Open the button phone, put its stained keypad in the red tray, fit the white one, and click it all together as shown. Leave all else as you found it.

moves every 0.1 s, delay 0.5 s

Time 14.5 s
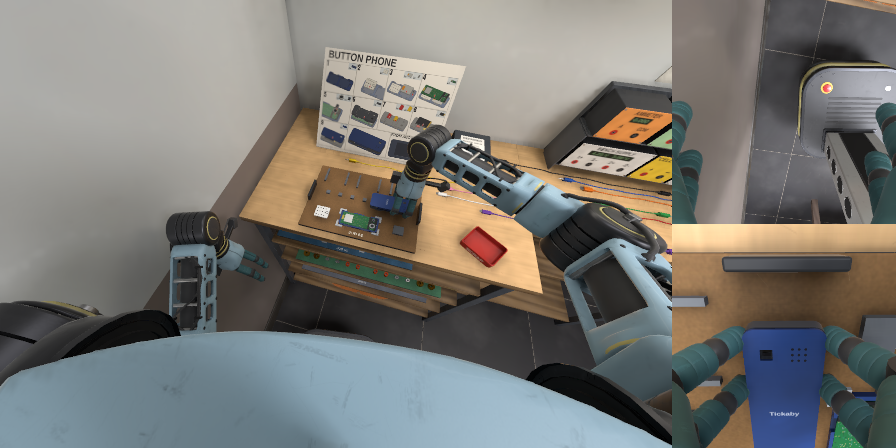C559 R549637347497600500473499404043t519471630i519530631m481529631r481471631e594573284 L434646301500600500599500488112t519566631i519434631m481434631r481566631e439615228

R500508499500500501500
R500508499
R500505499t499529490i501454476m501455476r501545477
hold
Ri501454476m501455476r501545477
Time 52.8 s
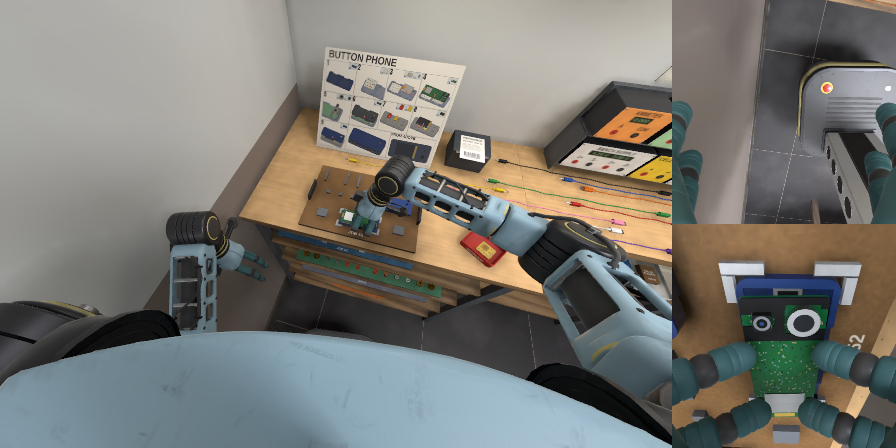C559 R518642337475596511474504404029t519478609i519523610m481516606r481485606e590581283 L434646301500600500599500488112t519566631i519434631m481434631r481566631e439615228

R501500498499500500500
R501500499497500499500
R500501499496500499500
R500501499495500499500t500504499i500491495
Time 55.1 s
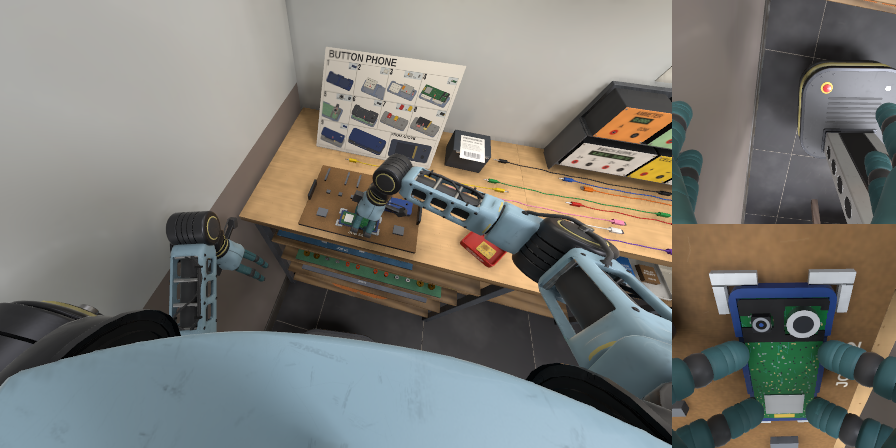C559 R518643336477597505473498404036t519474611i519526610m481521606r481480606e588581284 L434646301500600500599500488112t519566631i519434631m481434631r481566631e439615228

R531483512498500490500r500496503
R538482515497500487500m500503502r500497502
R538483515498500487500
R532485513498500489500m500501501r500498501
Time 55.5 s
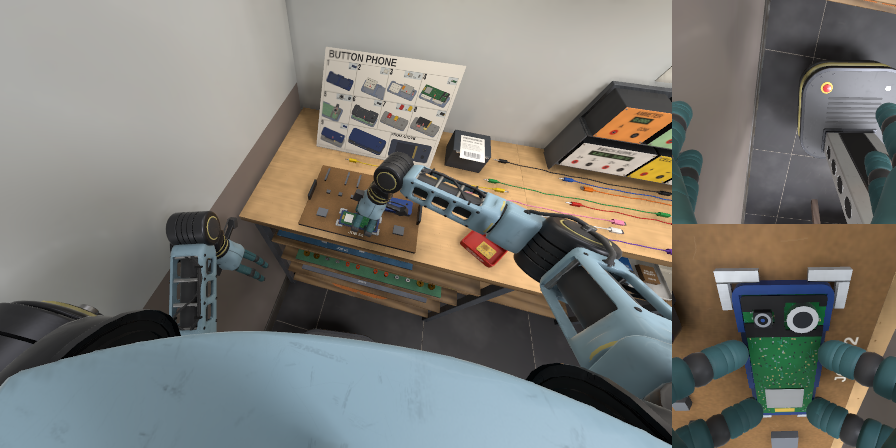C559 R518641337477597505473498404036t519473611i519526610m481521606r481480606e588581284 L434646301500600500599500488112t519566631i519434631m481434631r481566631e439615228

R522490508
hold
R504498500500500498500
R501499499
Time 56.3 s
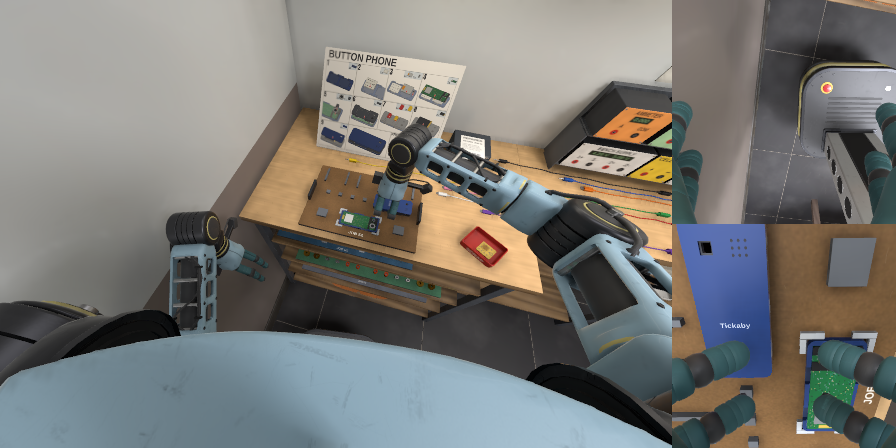C559 R535633343494600501473500404035t519474610i519526610m481525610r481474610e590573287 L434646301500600500599500488112t519566631i519434631m481434631r481566631e439615228

Rt500477519i500525520m500525520r500475520
Rt500468518i500534519m500534519r500466519
Rt500470510i500530511m500530512r500470512
Rm500517504r500482504
Ri500510500m500510500r500490500
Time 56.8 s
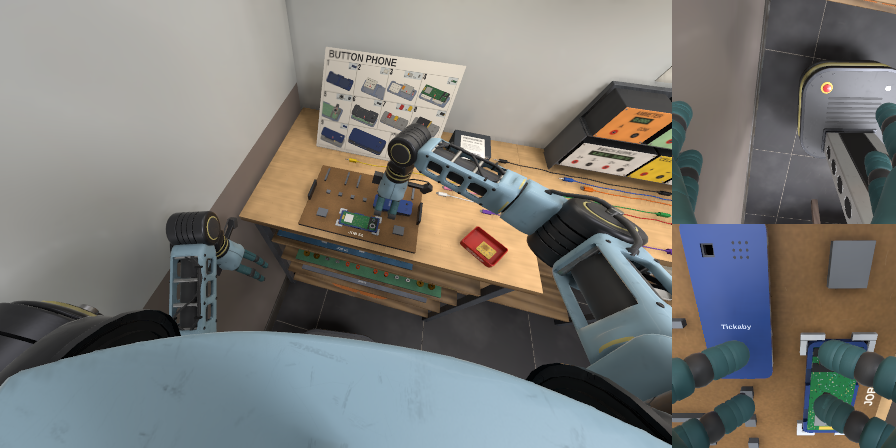C559 R535633343495600501473500404037t519473611i519527611m481526611r481474611e590573287 L434646301500600500599500488112t519566631i519434631m481434631r481566631e439615228

hold
Rt500499500
R505500500t500512500i500488500m500488500r500512500
R513500503500500499500t500512500i500488500r500512500
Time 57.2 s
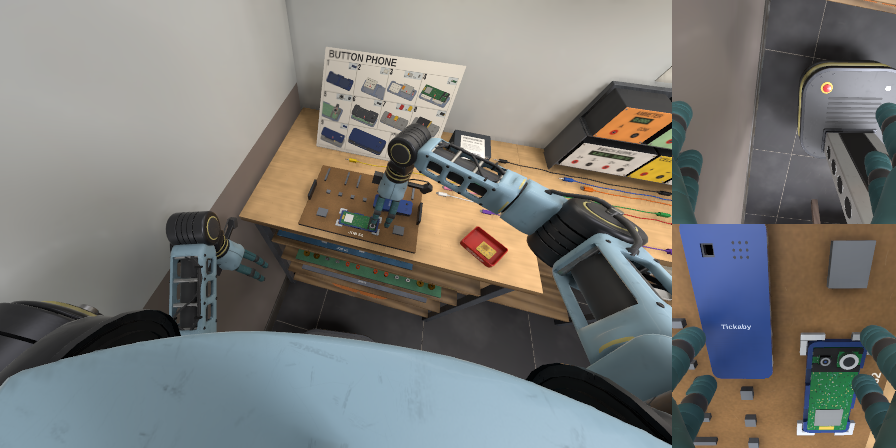C559 R535633343495600501473500404104t519439631i519559631m481560631r481440631e590573287 L434646301500600500599500488112t519566631i519434631m481434631r481566631e439615228

R525500506500500498500i500489500m500488500r500512500
R535500509499500496500t500510499i500490499m500489499r500510499
R539500509499501496500t500511500i500489500m500489500r500511500e511491497
R536500508499501496500t500511500i500489500m500488500r500511500
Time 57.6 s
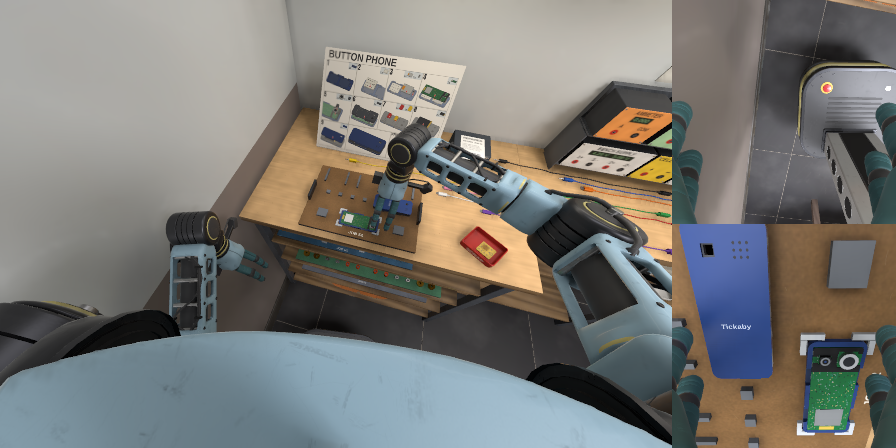C559 R535633343495600501473500404112t518434631i519566631m481566631r481434631e590573287 L434646301500600500599500488112t519566631i519434631m481434631r481566631e439615228

R527500506t500512500i500489500m500488500r500512500
Rt500501500i500499500m500499500r500501500
R507499501t500504500i500493500m500493500r500507500
Rt500503500i500496500m500496500r500504500
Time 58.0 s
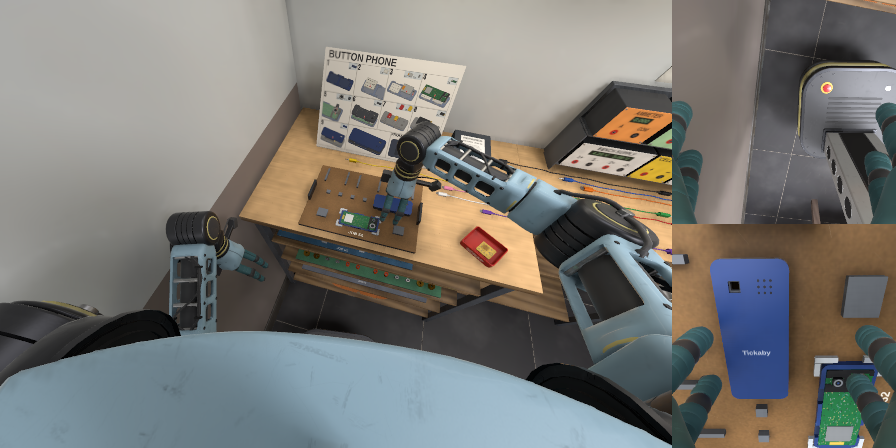C559 R543633346498600501473500404086t519449631i519552631m481551631r481449631e592573286 L434646301500600500599500488112t519566631i519434631m481434631r481566631e439615228

hold
Rt500501500i500499500m500498500r500501500
Rt500504499i500493499m500493499r500507499
Rt500500499i500500499m500499500r500501500
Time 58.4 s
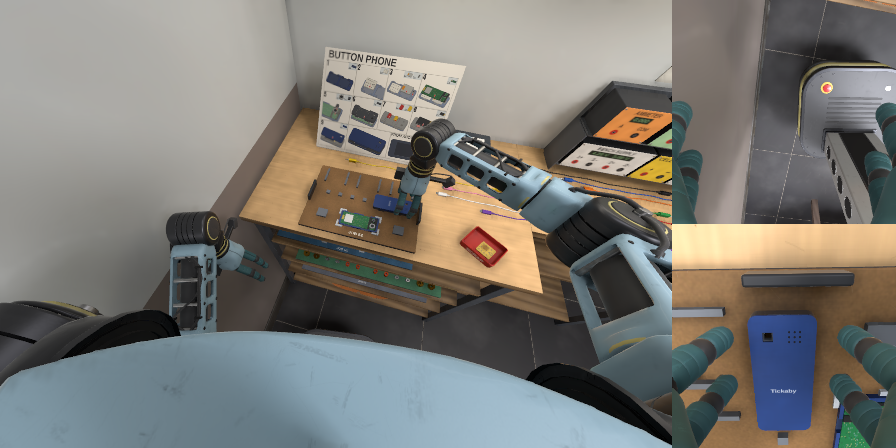C559 R551634348500600500472500404067t519459631i519542631m481541631r481458631e594571285 L434646301500600500599500488112t519566631i519434631m481434631r481566631e439615228

R499499499t500504499i500494499m500494499r500506499
Rt500499500i500501500m500503500r500498500
hold
hold
hold
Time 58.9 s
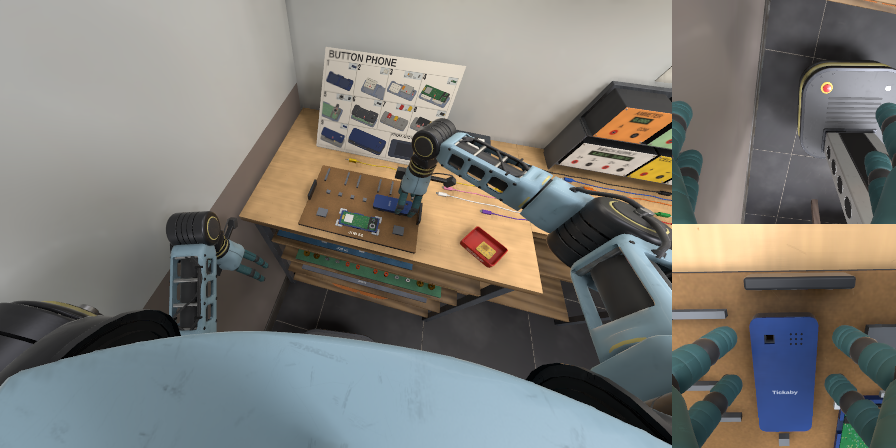C559 R552634348501600500472500404059t519463631i519538631m481536631r481463631e595570285 L434646301500600500599500488112t519566631i519434631m481434631r481566631e439615228

hold
R499505499
R499511499
R500516499
R500517499
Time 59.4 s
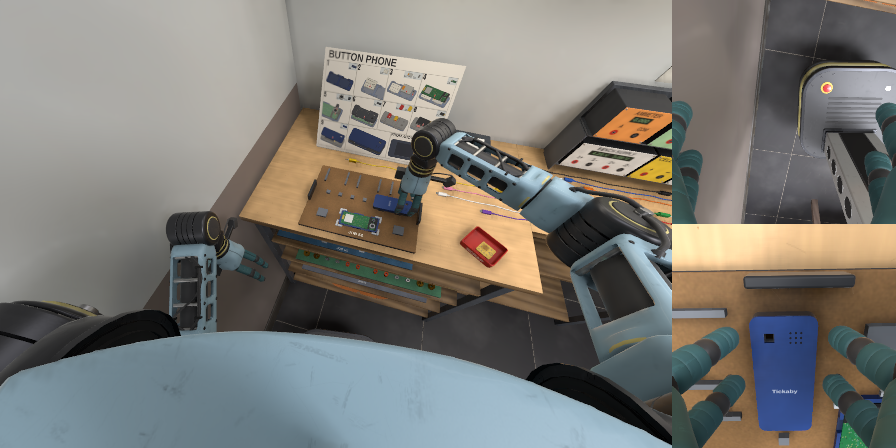C559 R551634348501600500472500404056t519464631i519536631m481536631r481464631e595570285 L434646301500600500599500488112t519566631i519434631m481434631r481566631e439615228

R500513498500499500500
hold
hold
hold
hold
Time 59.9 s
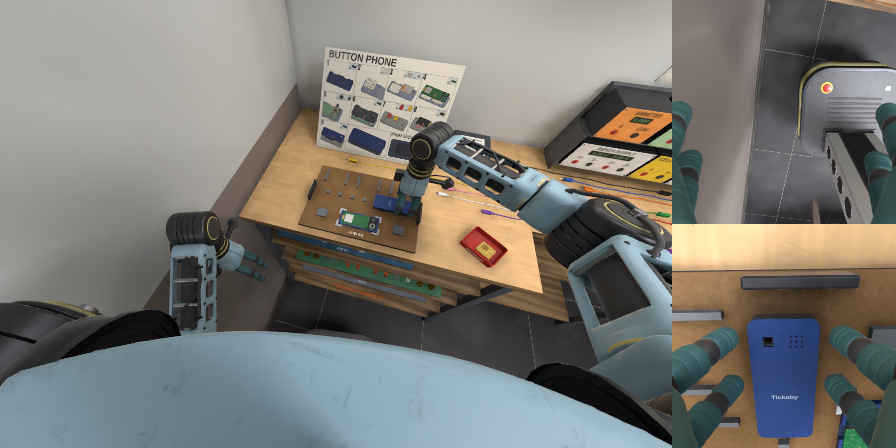C559 R551636348501600500472500404056t519464631i519536631m481536631r481463631e594571285 L434646301500600500599500488112t519566631i519434631m481434631r481566631e439615228

Rt500505500i500495500m500495500r500505500
hold
Rr500505500
Rt500505500i500495500m500495500r500505500
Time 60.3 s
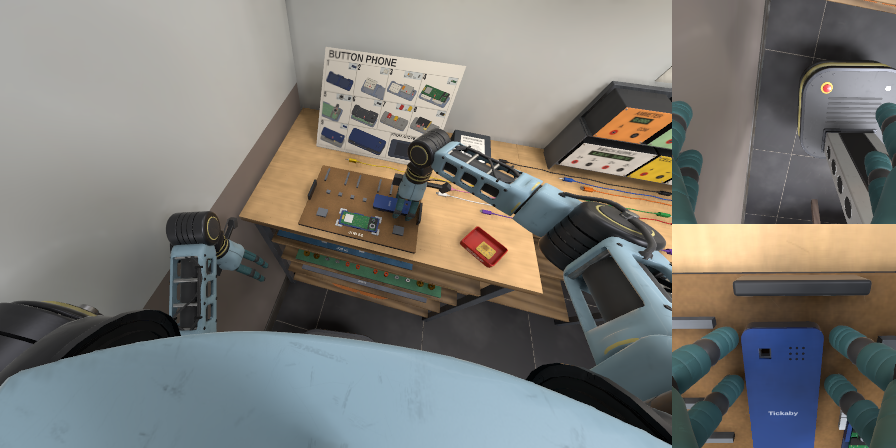C559 R551640348501600500473500404056t519464631i519536631m481536631r481463631e593573285 L434646301500600500599500488112t519566631i519434631m481434631r481566631e439615228

Rt500502500
Rt500506499i500490498m500490498r500510498
Rt500510498i500483496m500484496r500516496
Ri500483496m500484496r500517496
R500495499t500510498
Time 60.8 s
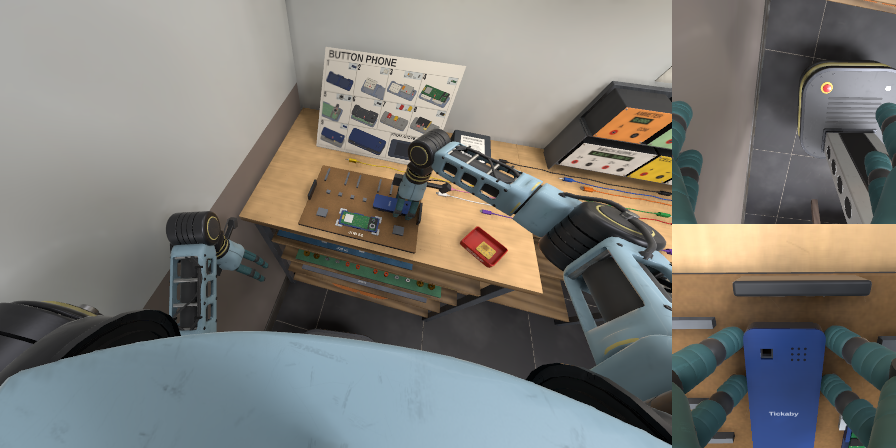C559 R551640348501600500473500404047t519469631i519532631m481532631r481468631e593573285 L434646301500600500599500488112t519566631i519434631m481434631r481566631e439615228

R500488499m500485497
R493483496
R482483490
R468488483500500499500
R459493478
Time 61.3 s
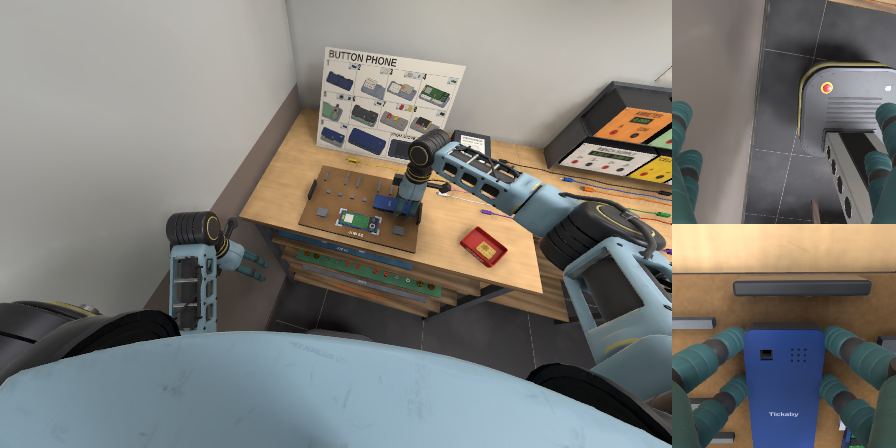C559 R551640348501600500473500404045t519470631i519531631m481530631r481469631e593573285 L434646301500600500599500488112t519566631i519434631m481434631r481566631e439615228

R453497475
R451499474499500499500
R455500475
R463502479499500499500
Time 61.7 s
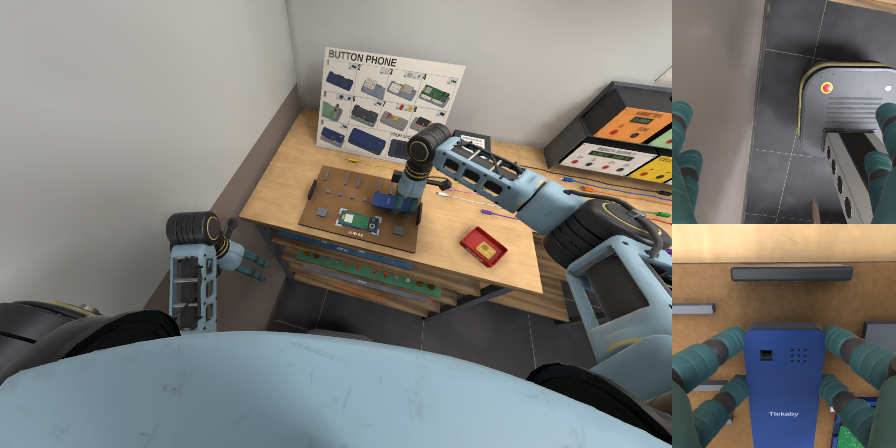C559 R548635346501600500473500404045t519470630i519531631m481530631r481469631e594572285 L434646301500600500599500488112t519566631i519434631m481434631r481566631e439615228

R474503485
R486502491
hold
hold
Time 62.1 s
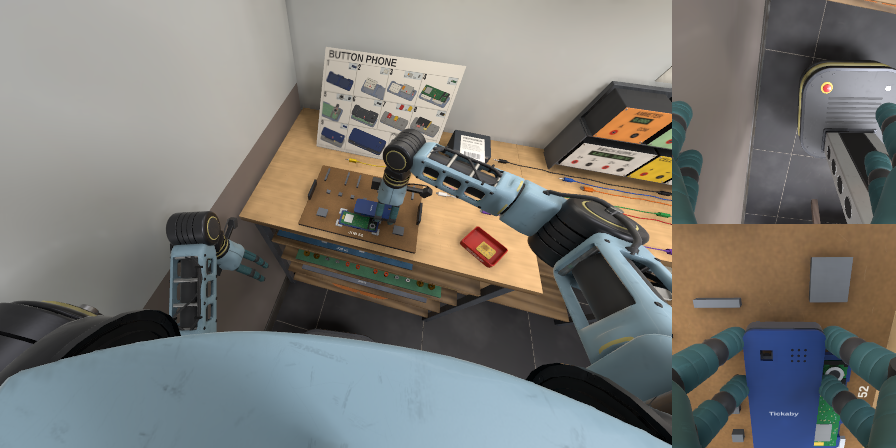C559 R534634339502600500473501404045t519470630i519531631m481530631r481469631e590573287 L434646301500600500599500488112t519566631i519434631m481434631r481566631e439615228

hold
hold
R499503499500499500500
R499506500500498499500
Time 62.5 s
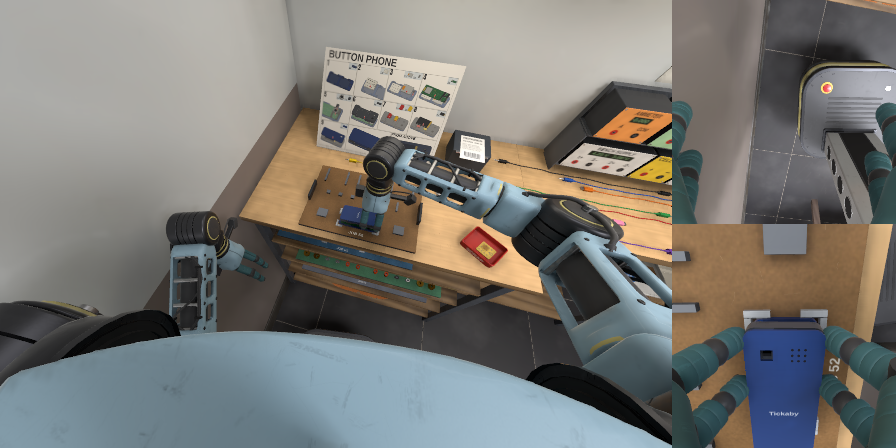C559 R526635334503600499473500404045t519470630i519531631m481530631r481469631e585575289 L434646301500600500599500488112t519566631i519434631m481434631r481566631e439615228

R499507500
R499506500
hold
R499501499
R498500500
hold
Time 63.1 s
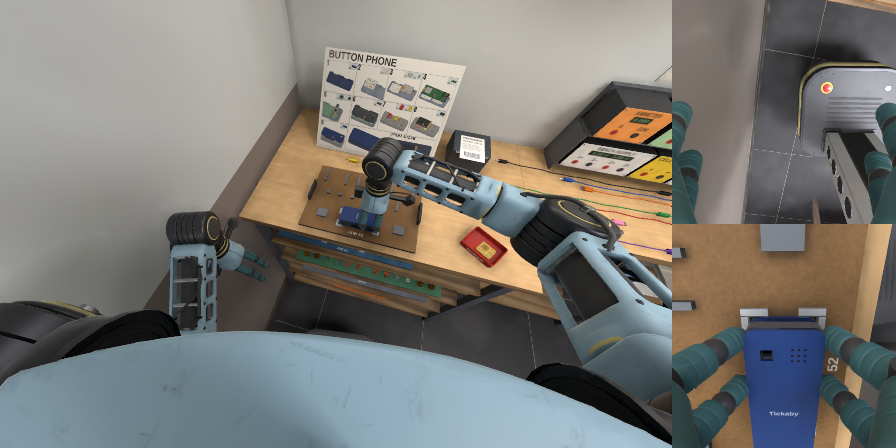C559 R525636334503600499474500404045t519470630i519531631m481530631r481469631e584575289 L434646301500600500599500488112t519566631i519434631m481434631r481566631e439615228

R499501500501500502500
R500503499501500504500
R502504498502500505500
R502504498502500506500
